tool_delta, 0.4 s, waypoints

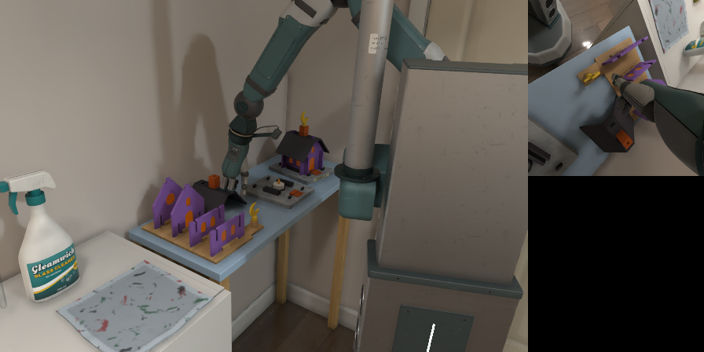R -62 480 1087, 6 77 64, -49 58 -65, 0, tips 64 96 80, 22 65 97, 5 68 102. Base. Camera 582, 1 40 92, 100 -2 0

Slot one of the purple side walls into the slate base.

R489540464494472445500t501499500i500500500m500500500 B500500500
